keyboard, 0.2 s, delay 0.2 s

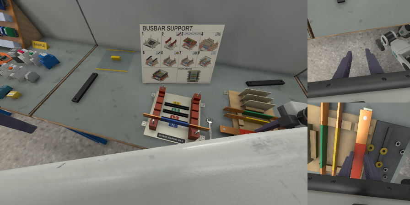R 451 452 118, 0 100 0, -20 0 -98, 30. L -418 331 115, 0 100 0, 97 0 -25, 41. Base. Camera 472, 0 85 53, 100 0 0

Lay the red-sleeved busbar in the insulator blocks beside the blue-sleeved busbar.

R> a1 r40 x30 L> d38 r13 w17 q3 l5 x18
